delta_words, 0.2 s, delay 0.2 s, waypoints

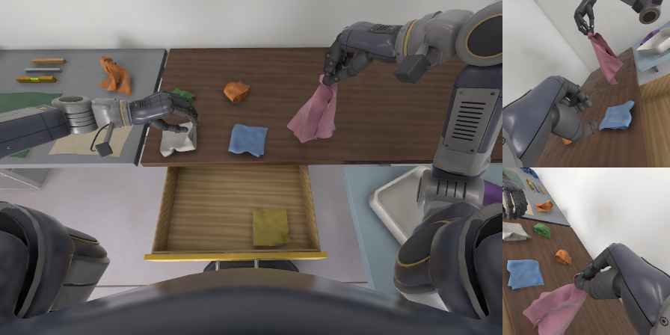R 171 302 371, -20 96 22, -62 -30 72, 0, tips 17 42 125, 22 49 125, 8 52 127, -13 47 121, -28 49 109. L -171 447 357, 55 81 19, -77 58 -27, 24, tips 15 -27 124, 21 -66 125, 4 -67 125, -12 -67 121, -27 -68 109. Base. Head 0 63. Camera 1414, 0 89 45, 100 0 0

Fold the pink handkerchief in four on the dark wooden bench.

R right 15 down 1 away 34 tipaway 0t504540476i497479489m497486492r500501501l500501500 L right 15 up 3 away 20 tipaway 0 close 1t500501500r500500500l500500500 B499500500 E500500
